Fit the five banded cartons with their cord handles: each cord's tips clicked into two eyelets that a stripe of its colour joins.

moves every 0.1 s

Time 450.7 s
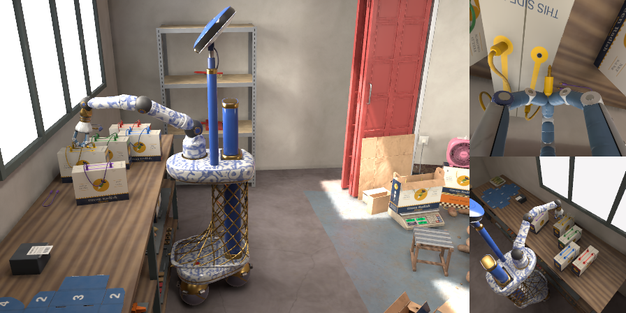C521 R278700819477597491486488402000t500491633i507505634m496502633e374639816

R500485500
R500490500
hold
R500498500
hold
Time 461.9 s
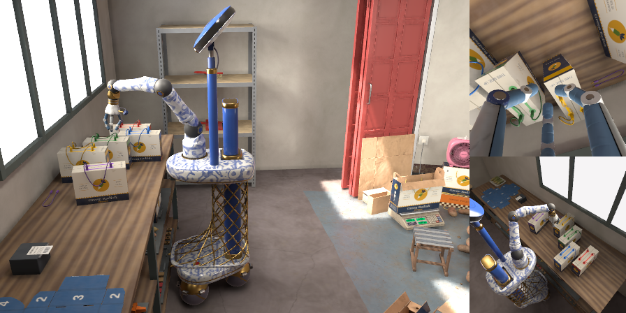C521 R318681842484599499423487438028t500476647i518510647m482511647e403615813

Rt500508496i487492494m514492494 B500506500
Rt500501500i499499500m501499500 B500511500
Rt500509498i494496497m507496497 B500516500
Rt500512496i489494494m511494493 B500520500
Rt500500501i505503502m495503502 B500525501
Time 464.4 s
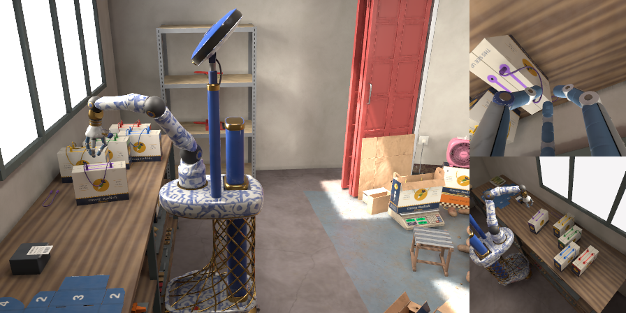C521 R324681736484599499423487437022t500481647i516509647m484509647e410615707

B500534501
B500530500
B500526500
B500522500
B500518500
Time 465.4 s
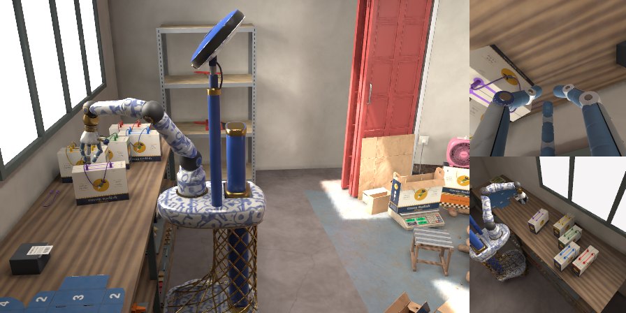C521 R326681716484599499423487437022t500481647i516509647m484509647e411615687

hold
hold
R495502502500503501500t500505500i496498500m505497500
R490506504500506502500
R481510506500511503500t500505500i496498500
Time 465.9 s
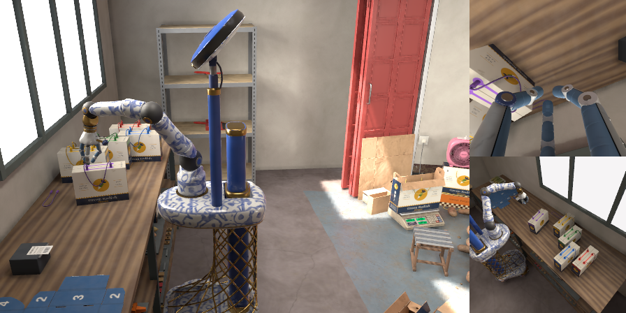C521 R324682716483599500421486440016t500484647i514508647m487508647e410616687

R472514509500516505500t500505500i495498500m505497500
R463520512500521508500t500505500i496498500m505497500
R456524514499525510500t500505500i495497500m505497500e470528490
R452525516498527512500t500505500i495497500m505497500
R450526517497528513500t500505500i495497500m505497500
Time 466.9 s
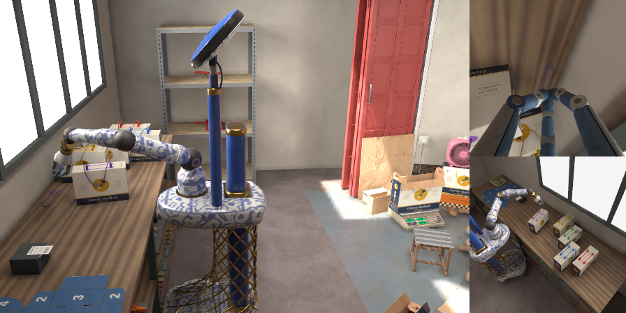C521 R275709733453586519418450528000t500493647i507504648m494504648e378649686

R452527516491525519500e478539511
R456528514490524520500
R462529512488524520500
R472529509487523520500t500505497i494496496
R480529506487522520500
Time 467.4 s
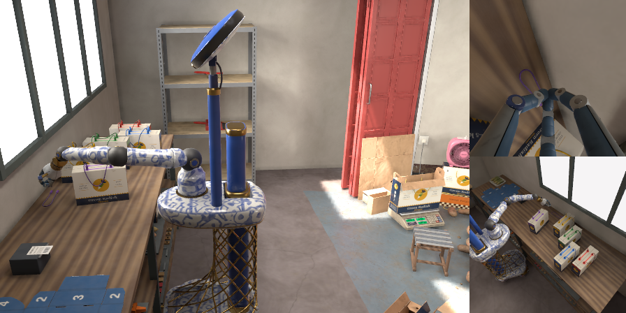C521 R254723740438574527456439565000t500493647i507504648m494504648e368669692

R488529503486522519500
R494529500485520518500t500505498i494496497
R498525499487517516500
R499520499490513513500e502519492
R500513500493509509500m506497496e502515494
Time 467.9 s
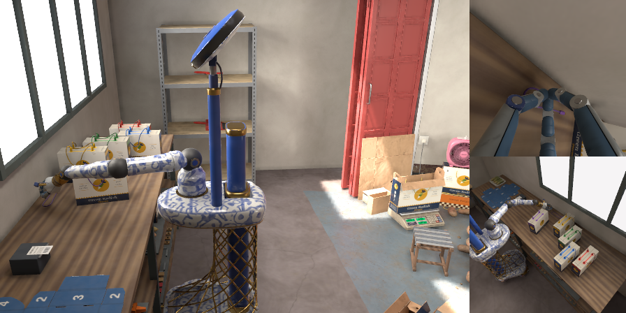C521 R250738742427559536506453588000t500493647i507504648m494504648e368682689

R500508500495505505500t500504497
R500504499498502503500
hold
R500500500m506497497
hold
hold
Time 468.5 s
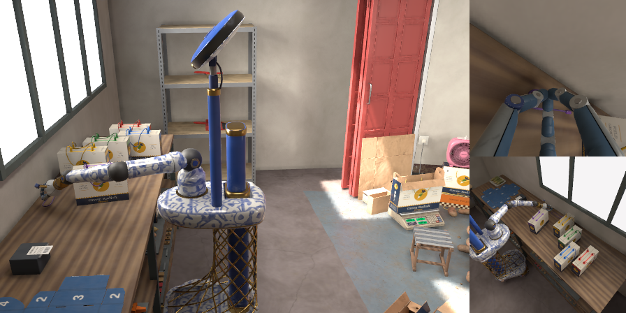C521 R250741742426556537512457590000t500493647i507504647m494504647e368684688

R499502502
R498506506499501499500
R497512511499502499500
R495516515499503499500
R495518515499503498500
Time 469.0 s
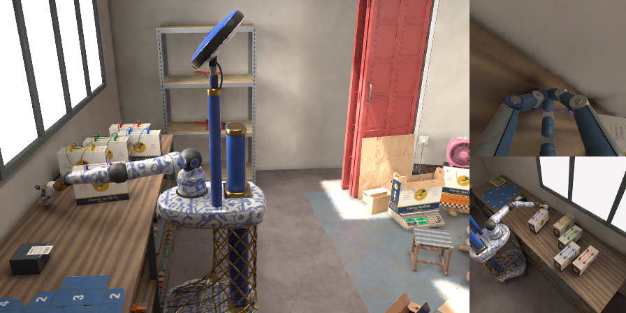C521 R248746746428558538514458590000t500493647i507504647m494504647e366689693

R496518513499502499500
R498516507499501500500i495496497
R499513502500501500500
R500509501
R500506501
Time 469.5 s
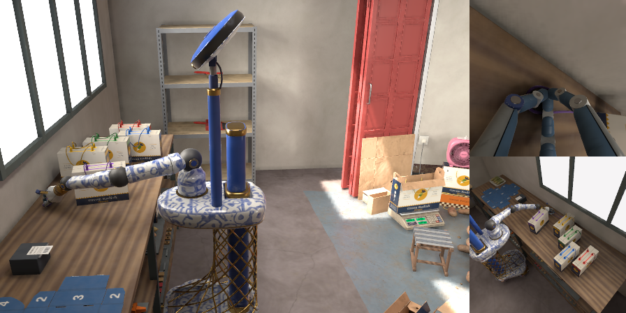C521 R247754750430559540516459590000t500493647i507503647m494504647e365695698

R500503500t500508496i490494494m511494494
Rt500516491i480489486m520488486
Rt500523486i472484477m528483477
hold
hold
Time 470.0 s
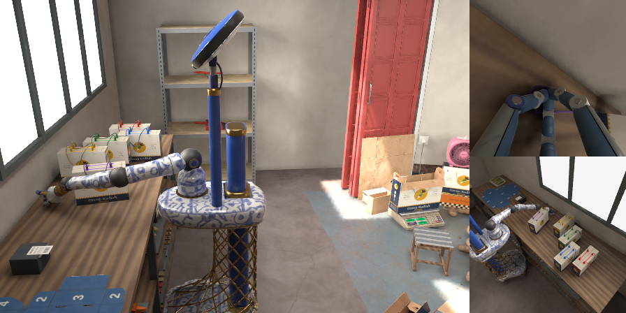C521 R247754750430559540516459590000t500494646i506503647m496504647e365696698

Rm527483477
R500501499
R502501497499500499500
R504501493499499498500
R507501487498499498500
R510501481498499497500
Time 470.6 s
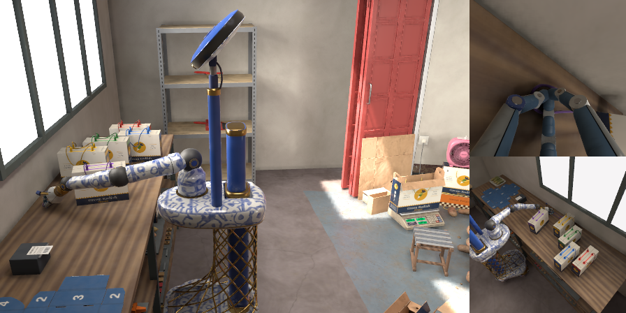C521 R249754747430561538514460590000t500495646i506503647m496504647e366694695

R513500475497499495500e507493480
R514500472496499494500t500521487m527482477
R515500471497498494500
R516500471497498494500
R516500470496498494500
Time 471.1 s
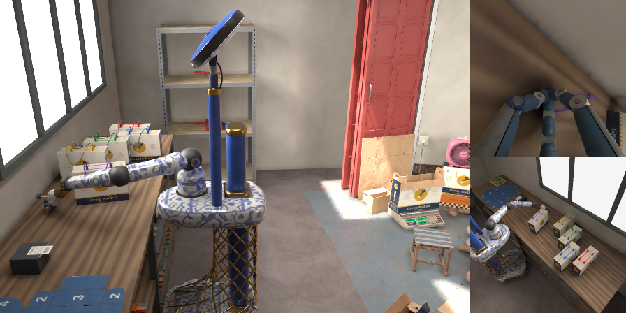C521 R256754734435568533508463593000t500495646i506504647m496504647e370688684

R516501471496498494500
R516501472497498493500
R517500474497499493500e511494484
R520501479497499494500
R524501484497500494500
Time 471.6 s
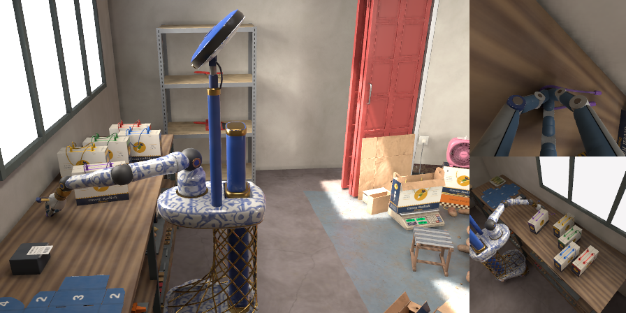C521 R266754717443578526501469595000t500496646i506504647m496505647e375682675

R528501490497501494500
R531501495498501494500
R532501497498501494500e512485487
R533501498498501494500e514485487
R533501499498501494500e514486488
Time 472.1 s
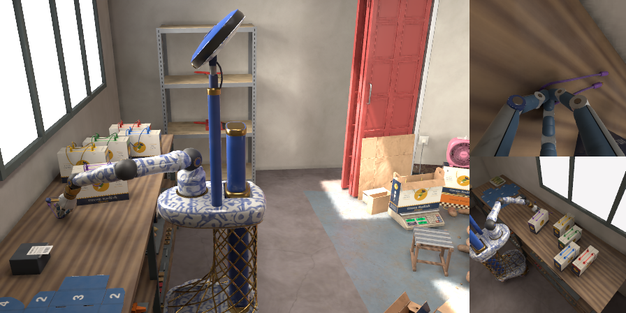C521 R283754714451584523500473596000t500495646i506504647m496505647e383673667

R533501500498501494500
R533502499499501494500
R534502499499502494500
R534502499499502494500
R533502499498501493500e513490492
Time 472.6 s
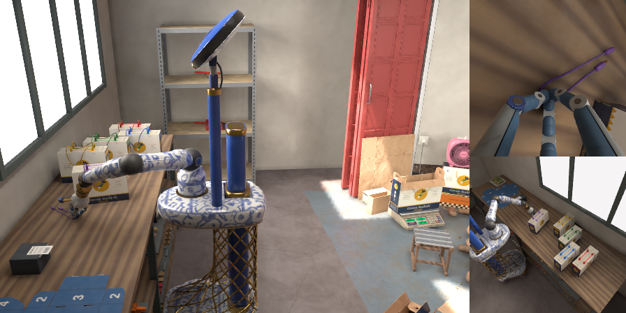C521 R301754713459589522499476597000t500496646i506504647m496505647e390664662

R533502499498501493500
R533502500499501494500
R534502499499501494500
R534502499499502494500e513491494
R533502499499502494500e513493494
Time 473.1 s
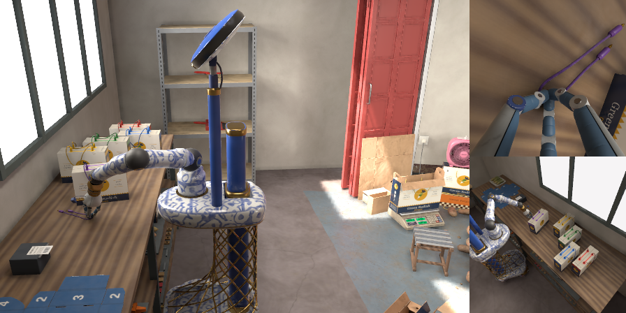C521 R319754712469593520499479598000t500495646i506504647m496505647e398657658

R533502499498501494500e512492495
R534502499498501493500
R533502499499502493500
R529502499499501494500
R525502500499501495500
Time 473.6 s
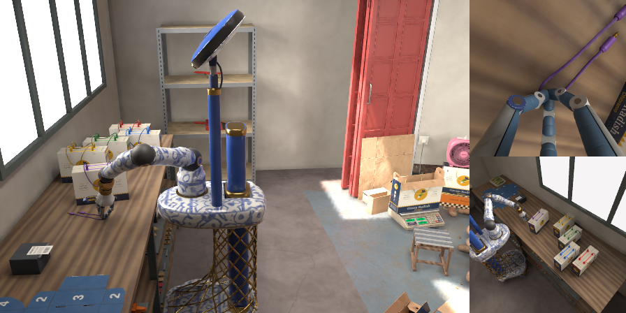C521 R336754711478596517499482598000t500495646i506503647m496505647e405652656

R518502500
R511501500500501498500
R506496500
R501488501e504496500
R495476502499503498500e503493502
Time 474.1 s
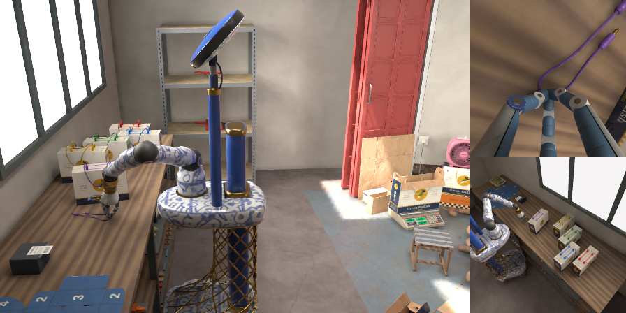C521 R342752710482597517500483598000t500495646i506503647m496504647e408649656

R489469502497506497500e497492506
R478470504495512495500e483497512
R468474506493517492500m527483477e467504519
R462477508492521490500e457510525
R460478508493523489500e452513532
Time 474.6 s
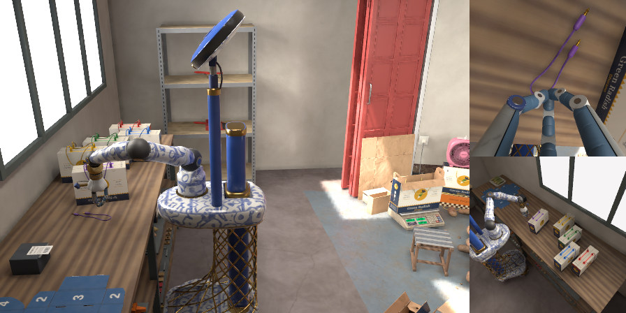C521 R329737712497599510524491597000t500495646i506503647m496504647e396649664

R461479508494523488500t500516490i479488484m521486484e453515537
R464481508495521489500t500509495i487493492m512491492
R473486506496516492500t500502498i495498497m504496497
R483492503497510495500m504497497
R492496500t500503498
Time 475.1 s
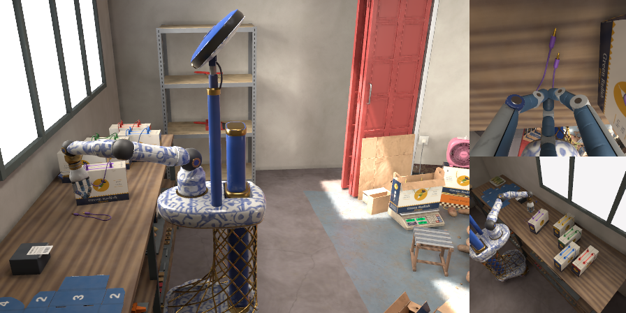C521 R313728716516599500553491584000t500493647i507504647m494505648e377656682

R497499500499501500500
hold
hold
Rt500499500i498500499m502499499
Rt500479506i515509505m485509505
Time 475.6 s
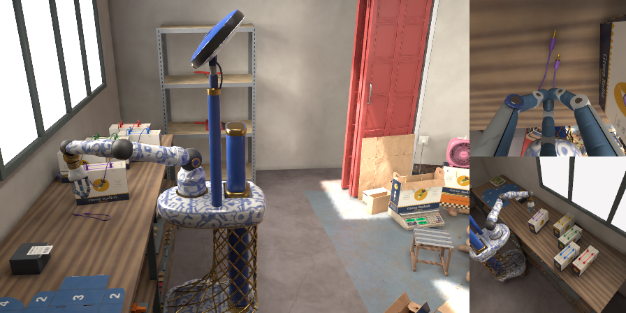C521 R313728716516599499554492584000t500492647i508504647m494505648e376656683

Rt500454507i535521507m465520507
Rt500439503i554532503m444532502
Rt500446496i551530496m452527498
Rt500469494i535520492m468518494
Rt500483494i518510493m481510493
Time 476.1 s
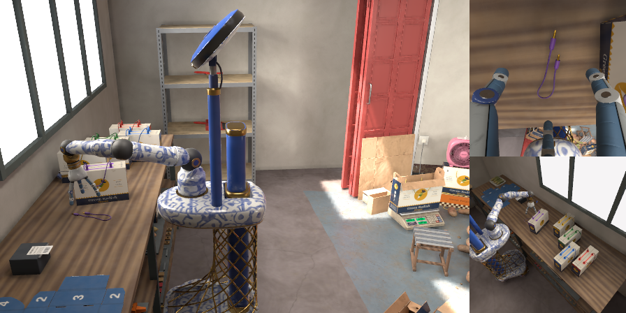C521 R313728716516599499554492584136t500423649i567539649m437538650e376656683

hold
hold
Ri500500499m498501499
R499502500t500511500i495497500m504497500
R497507500500500499500t500514500i490494500m510494500
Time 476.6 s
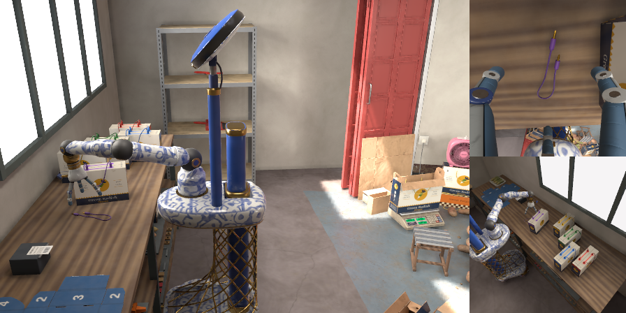C521 R312729716516599499554492584141t500423647i568540647m432540647e376656683

R493514501500500498500i490494500m510494500
R490522501500500497500t500508499i491494499m509495499
R488527502500501496500t500506500i491495499m509495499
R487528501500501496500t500505500i490494500m509494500
R489524501500500497500t500505500i489494500m510494500
